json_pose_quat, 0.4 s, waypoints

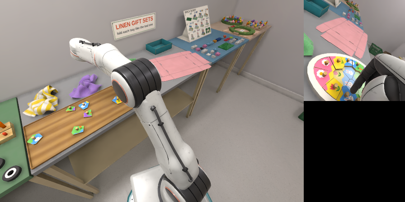R 676 110 77, 3 -7 -100, 8 -99 7, 6, tips 21 47 176, 22 87 178, 9 61 105, -14 57 94, -30 55 84. Base. Camera 17 132 583, 64 -21 -74, -31 -95 0
{"arm": {"position": [0.676, 0.110, 0.077], "rotation": [0.033, 0.998, 0.042, 0.014], "gripper": 0.006, "thumb": [0.021, 0.047, 0.176], "index": [0.022, 0.087, 0.178], "middle": [0.009, 0.061, 0.105], "ring": [-0.014, 0.057, 0.094], "little": [-0.030, 0.055, 0.084]}, "base": [0.000, 0.000, 0.000]}

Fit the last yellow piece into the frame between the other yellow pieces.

{"arm": {"position": [0.603, 0.155, 0.067], "rotation": [0.031, 0.995, -0.091, 0.002], "middle": [0.009, 0.061, 0.106], "little": [-0.031, 0.056, 0.084]}}
